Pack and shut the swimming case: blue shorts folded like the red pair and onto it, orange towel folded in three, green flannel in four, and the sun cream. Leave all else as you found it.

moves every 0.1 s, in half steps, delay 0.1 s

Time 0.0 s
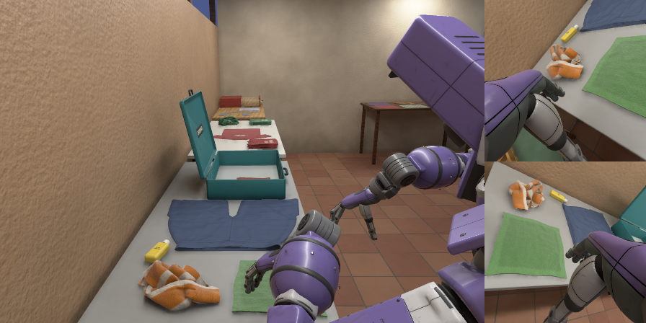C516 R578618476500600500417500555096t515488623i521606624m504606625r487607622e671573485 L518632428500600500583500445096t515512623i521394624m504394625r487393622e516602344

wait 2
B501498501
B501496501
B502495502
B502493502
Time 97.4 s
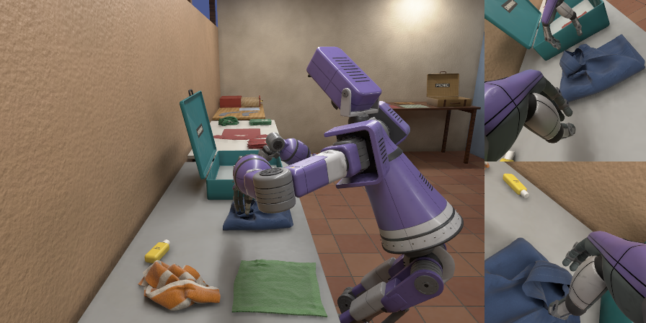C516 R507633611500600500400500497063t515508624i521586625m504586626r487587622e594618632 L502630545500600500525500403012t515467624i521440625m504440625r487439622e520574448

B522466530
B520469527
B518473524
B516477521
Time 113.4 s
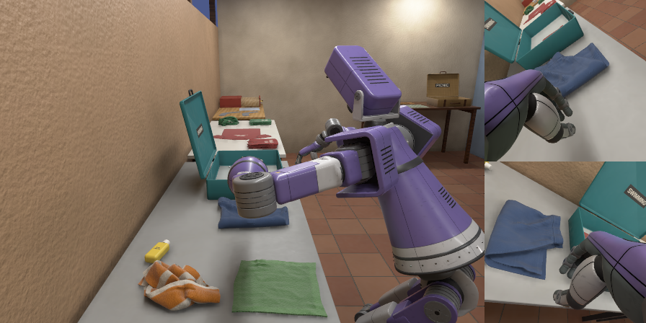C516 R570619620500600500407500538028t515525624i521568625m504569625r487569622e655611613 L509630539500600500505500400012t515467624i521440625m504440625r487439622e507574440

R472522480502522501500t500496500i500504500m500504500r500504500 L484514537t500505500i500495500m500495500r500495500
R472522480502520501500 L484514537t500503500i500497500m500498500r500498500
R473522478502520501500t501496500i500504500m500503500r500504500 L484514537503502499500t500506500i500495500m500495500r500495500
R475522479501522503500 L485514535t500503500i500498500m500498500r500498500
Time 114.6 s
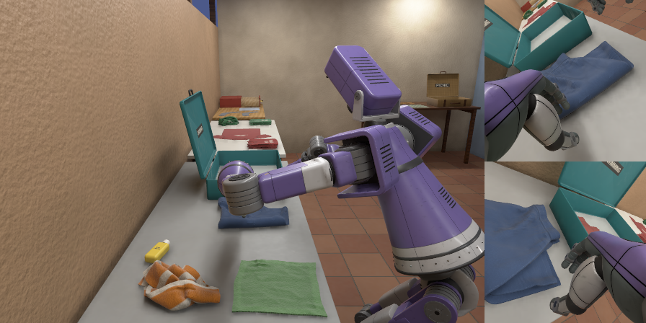C516 R554632608499600503433497574052t515513624i521580625m504580625r487581622e633624603 L499639560500600502501502400041t515481624i521425625m504425625r487425622e500582462

R472522480502522501500t500495500i500505500m500505500r500505500 L485514535t500507500i500493500m500493500r500493500
R473522478501522503500t500498500i500502500m500502500r500502500 L482514536502502501500t500502500i500498500m500498500r500498500
R475522479502520501500t500495500i500505500m500505500r500505500 L485514535t500507500i500494500m500494500r500493500
R473522478502520501500t500498500i500501500m500502500r500502500 L485514535502502501500t500502500i500499500m500499500r500499500
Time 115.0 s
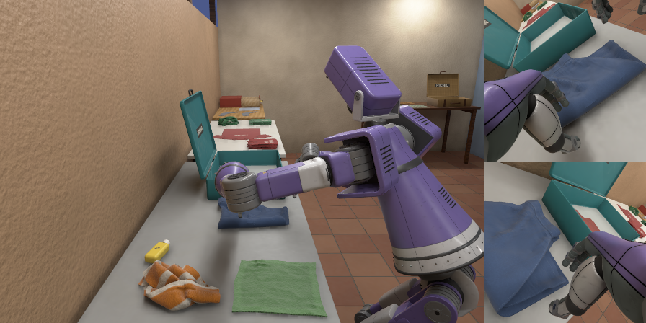C516 R547638603498600504447496585061t515509624i521585625m504585625r487586622e624628598 L495642569501600504499504400053t515487624i521419625m504419625r487418622e499584470

R472522480502520501500t500495500i500505500m500505500r500505500 L484514537t500507500i500494500m500494500r500494500
R472522480500520500500t500498500i500502500m500502500r500501500 L482514536502502501500t500502500i500498500m500498500r500499500
R472522480500522500500t500495500i500505500m500505500r500505500 L484514537t500507500i500493500m500493500r500493500
R472522480501522503500t500498500i500502500m500502500r500502500 L485514535502500501500t500502500i500498500m500498500r500498500
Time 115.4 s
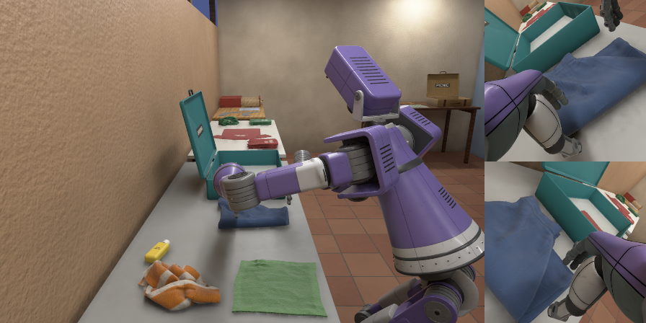C516 R541642598499600505461495592069t515505624i521589625m504589625r487590622e616630592 L492645577500600505498505400063t515492624i521414625m504414625r487414622e499586478

R473522478501520503500t500495500i500505500m500505500r500505500e468514451 L485514535503502499500t500507500i500494500m500493500r500493500
R475524479502520501500t500498500i499502500m500502500r500502500e469516440 L482514536t500502500i500498500m500498500r500498500
R475522479502520501500t500494500i499505500m500505500r500505500e469512445 L483514534502502501500t500507500i500493500m500493500r500493500
R474522480502520501500e469506454 L486514533t500506500i500494500m500494500r500494500
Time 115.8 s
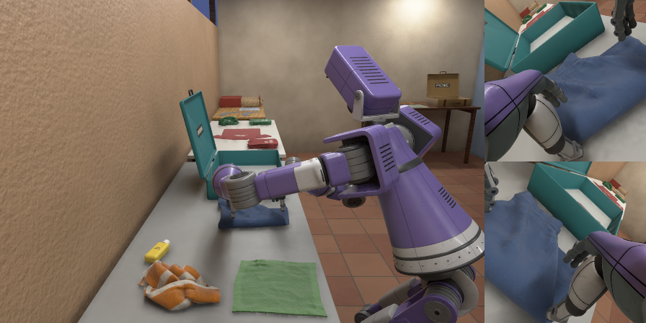C516 R536647594499600506476494597078t515501624i521594625m504593625r487594622e609632582 L489648585501600506496506400074t515498624i521409625m504409625r487408622e500589487

R486512488502512501500m500503500 L490508520502500501500
R495504496 L496502507
hold
hold
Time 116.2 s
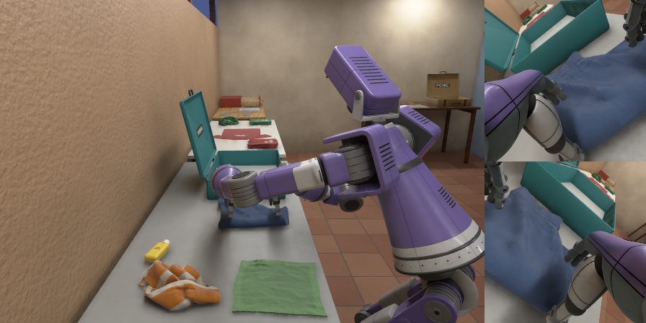C516 R532650591499600507485493599086t515496624i521597625m504597625r487597622e605633576 L486650589501600507496507400085t515503624i521403626m504403625r487402622e502591492

R497516501 L499518502
R495534502 L499534502
R495542502 L501542503
R496542500 L501540503
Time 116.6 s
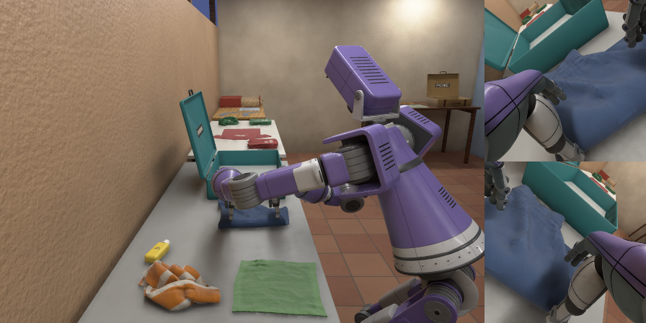C516 R532652591499600507485493599086t515496624i521597625m504597625r487597622e606634575 L487653589501600507496507400086t515504624i521403626m504403625r487402622e502592493

R497534501 L501534503
R498526499 L499526502
R500522500 L500522500
R500520500 L500520500
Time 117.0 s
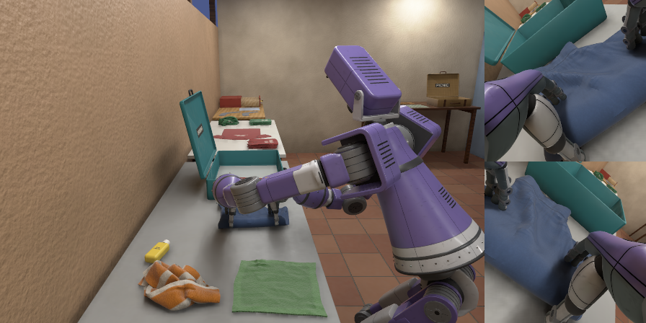C516 R531661592499600507485493599086t515496624i521597625m504597625r487597622e607635573 L487661590501600507496507400086t515504624i521403626m504403625r487402622e504596494

R500520500 L500520500
R500518500 L500518500e503502504
L500512500
R500506500i501500500
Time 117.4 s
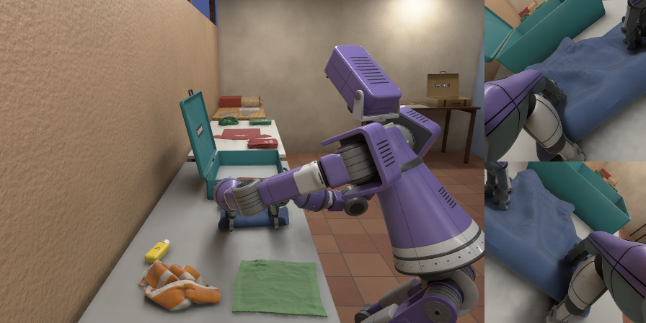C516 R531665591499600507485493599086t515496624i520597625m504597625r487597622e609636573 L487665590501600507496507400085t515504624i521403626m504403625r487402622e505598495

hold
hold
Rt501503500i500498500m500498500 Lt500498500i500501500m500502500r500501500
Rt501506501i500497500r500494500 L501506498500500500500t501495501i500502500r500506500
R500504500500500500500t501517501i500491501m500495500 Lt501484501i500508501m500505500
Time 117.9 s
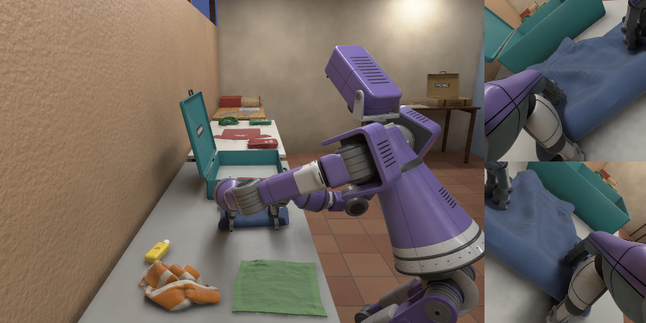C516 R531665591499600508485492599085t515497624i521597625m504597625r487597622e609636573 L487665590500600508496508400084t515502624i521404626m504404625r487403622e505598495

Rt501524501i500487501m500492500r500494500 Lt500496500i500504500r500503500
Rt501532498i500481501m500490500 Li500504500m500506501r500503500
R502506501503500499500t501528496i500482500m500489500r500495500 L499508497500500500500t500499499i500503499m500506500r500504500
Rt502526492i500478497m500485498r500491500 Lt500497500i500504500r500504500
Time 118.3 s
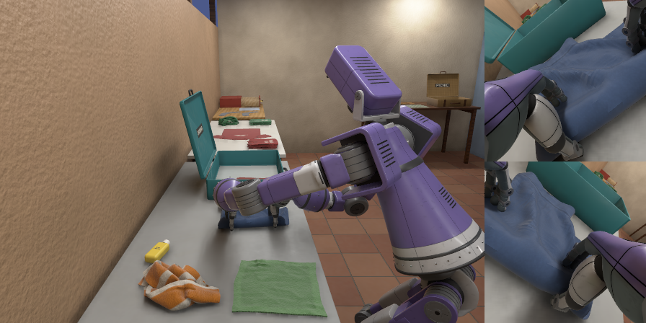C516 R531665592498600508485491599048t516524624i521586626m504588625r487590622e609636573 L487665590500600509496509400074t515497625i521408625m504407625r487409622e505598495

Rt501515495i500481497m500487499r500489500 L500508496500500500500t500496500i500505500m500505500r500504500
Rt500501499i500490498m500494499r500494500 L499508497t500495500i500506500m500505500r500505500
R501508498500500500500t499486504i500499500m500499501r500496500 L499508497501500498500m500505500r500505500
Rt498475504i500508500m500506501r500501500 L499508497503500499500t500495500i500506500m500505500r500505500
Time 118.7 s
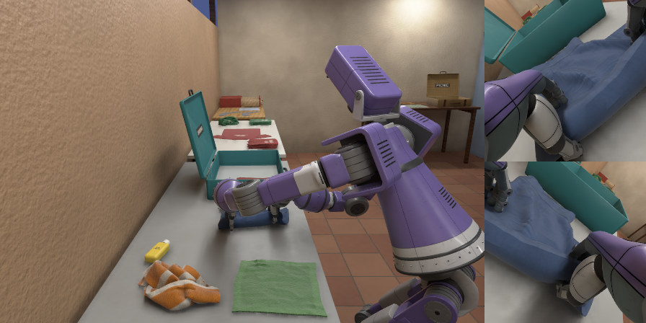C516 R531665592498599510485490598023t517537620i521573625m504575624r487580622e609636573 L487665590500600510496510401068t515495624i521413625m504412625r487414622e505598494

R501506498501500498500t498482503i500503501m500501501r500497499 Lt500495500i500506500m500505500r500505500
R500506500501500498500t499485501i500505501m500503501r500499499 Lt500494500i500506500m500505500r500505500
R500506500t500497501i500500501m500498501r500497500 Lt500492500i500505500m500507500r500505500
R500506500500500500500t500500501 L498508499503500499500t500489500i500505500m500505500r500504500
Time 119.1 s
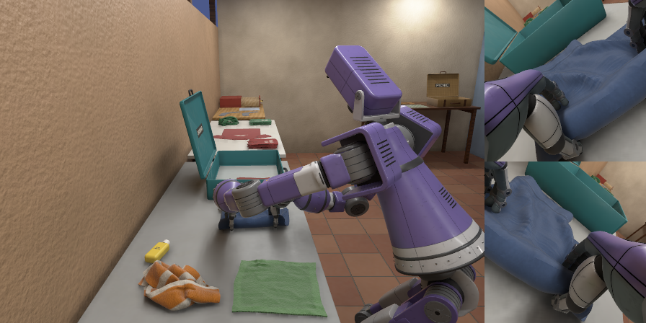C516 R531665591498599512485488598046t515517624i521577625m504578625r487578621e609636572 L487665590500599511496511401061t515493624i521418625m504416625r487420622e505599494

Rt500507500i500497500r500495500 Lt500492500i500505500m500507500r500505500
R500508500501500498500t501519496i500490498m500495498r500495500 L499510497t500494500i500505500m500505500r500504500
R500508500503500499500t503531491i500483496m500491497r500495500 L501510498502500501500t500493500i500505500m500507500r500506500
Rt503533488i499479495m500489497r500496500 Lt500489500i500505500m500505500
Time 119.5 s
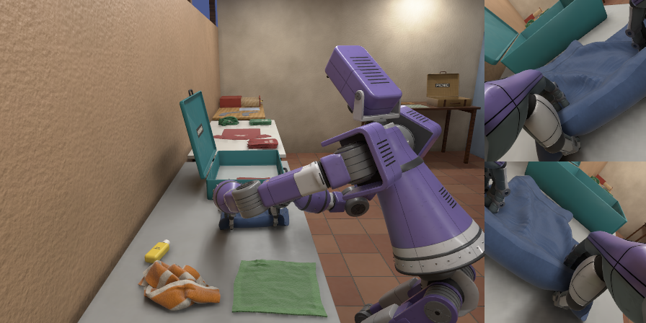C516 R531665591498599512485488598037t515523624i521574625m504576625r487574622e609636572 L486665590501599512496512401051t515488624i521421625m504421625r487425622e505599493

Rt502523491i499482495m500491498r500495500 Lt500488500i500505500m500507500r500506500
R501506498501500498500i499483496m500492499r500495500 L501510498501500498500t500490500i500505500m500505500
Rt501514494i500483495m500492499r500495500 Lt500495500i500507500m500507500r500505500
Rt502515494i500482495m500492499r500496500 L500510496502500501500t500496500i500505500
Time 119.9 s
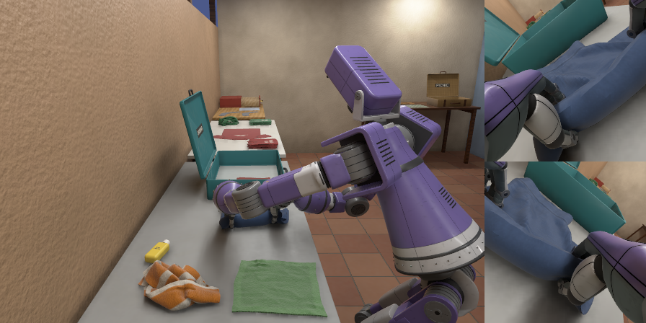C516 R531665592497599514485485598009t517543619i520566624m504568624r487567622e609636572 L487665590501599514496514401037t515478625i521426626m504426626r487431622e505599493

R501506498500500500500t502517493i500481494m500491498r500496500 Lt500495500i500508500m500508500r500505500
Rr500496500 L499510497500500500500
R501508498501500498500t502519491i499480493m501490497r500496500 L499510497501500498500t500492499i500507499m500507499r500506499
Li500508499m500502499
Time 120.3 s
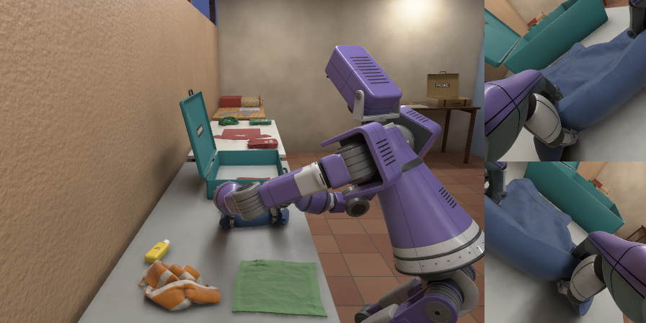C516 R531665592497599515485484598008t517543620i521566625m504566624r487564622e609636572 L487665590500599516496516401031t515477625i521431626m504430626r487436622e505600492

Lt500490499r500506500
R501508498500500500500 L499510497500500500500t499499500i500504500
Ri499479493r501497499 Lt500487496i499509497m500506498r501500500
R501508498501500498500 L500510496500500500500t502474490i499517494m500510497r500500499
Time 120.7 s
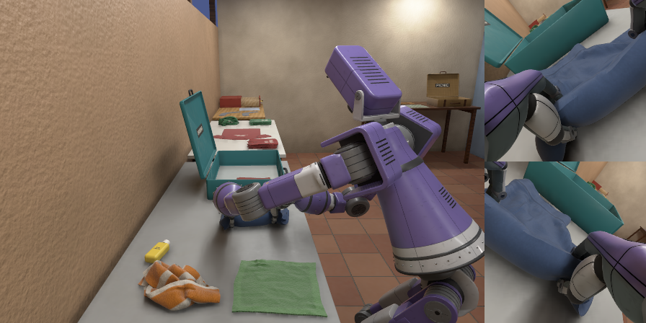C516 R531665591497599517485483597008t517543620i521566625m505566624r487563622e609636572 L487665590500598517496517402025t516473625i521434626m504432625r487441622e505600492

Rt502520491m500490497 Lt503465485i499522492m500512496
Lt503472487i499519493
hold
Rt502521490i499478493r500497499 Lt503474488i499519493m501509497r500502500
hold
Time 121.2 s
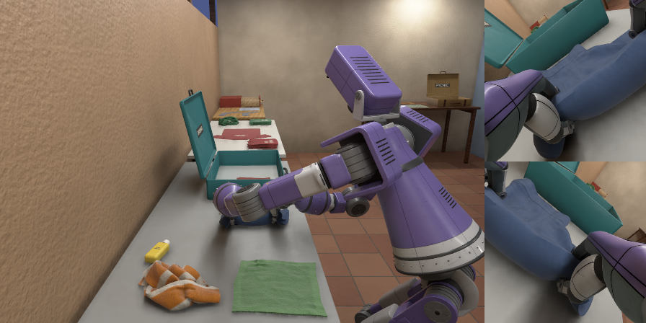C516 R531665591497598518485482597007t517543620i520565626m504565625r487562622e609636572 L487665590500598518496518402009t516462622i521438625m504437624r487440622e505601491

Ri499478492m500489496 Li499520493r501503500
Rt502522489r500496500 Lt503473487m500510497
Li499521492r500503500
hold
Lt503472487m501510497r500503499
Ri501478492
Lt503471486i499521492
Lm501510496r500503499
hold
Lm500511496
hold
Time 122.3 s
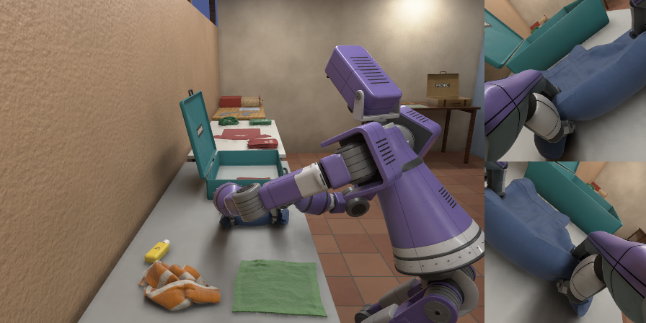C516 R531665591497598518485482597007t517542621i522565626m504564625r487560623e609636572 L487664591500598518496518402008t517463623i523440625m504439625r487443622e505601491

Lr501503500
Lt502470486i497521492
hold
Lt502470485i498522491r500503499
Lt503469485m501511496
hold
Lr500503499
R500508500
R502500501500500500500 L500502496501500498500t502468484
